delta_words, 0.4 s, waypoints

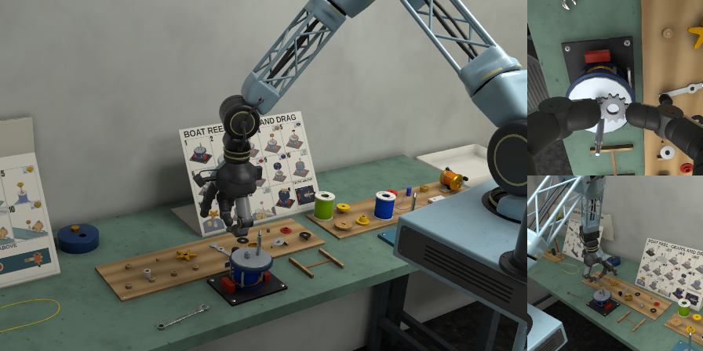R -22 778 1468, -1 100 0, -43 -1 90, 21, tips 0 -25 158, 30 100 173, 0 19 160, -30 101 173. Base. Camera 926, 3 40 92, 100 -7 0

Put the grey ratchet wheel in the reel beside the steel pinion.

R right 77 up 26 away 18 cw 7 tipright 1 close 15t500503499i500500500m500495498r500500500 B500500500
